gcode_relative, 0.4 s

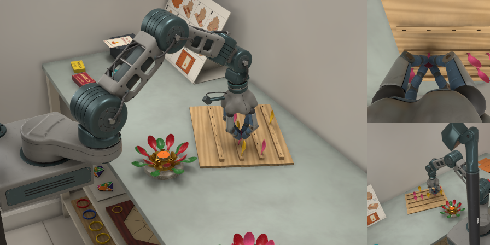R 647 -78 65, 11 -4 -99, 93 36 9, 9, tips 0 -14 156, 13 0 156, 0 14 156, -14 0 156. Base. Camera -285 -1374 1085, 42 74 -53, 88 -48 1

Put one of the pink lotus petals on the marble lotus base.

G91 G1 X-1.2 Y0.1 Z14.6 A0.0 B0.0 C0.0 S0.0
